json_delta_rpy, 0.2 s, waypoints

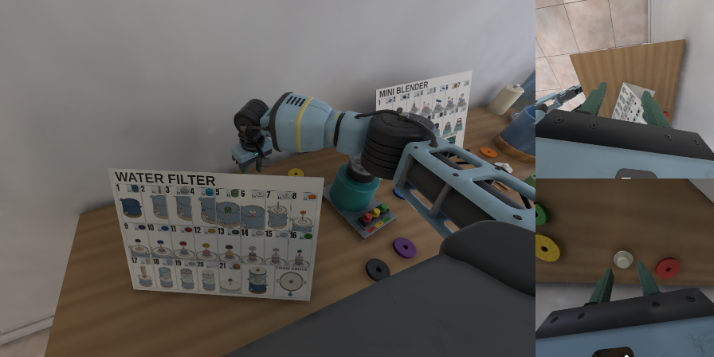R 648 -149 69, 10 3 -99, -28 96 0, 41. L 461 335 329, -1 0 -100, 94 -34 -1, 61. Base. Head -21 48. Camera 192 -28 556, 63 -24 -74, -36 -93 0

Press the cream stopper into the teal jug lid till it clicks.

{"right": {"position": {"x": 1.4, "y": -1.6, "z": -10.0}, "rotation": {"roll": -0.2, "pitch": -0.5, "yaw": 0.0}}, "left": {"position": {"x": 0.0, "y": 0.1, "z": -0.1}}, "base": {"forward": 0.0, "left": -0.1, "turn_left": 0.0}}
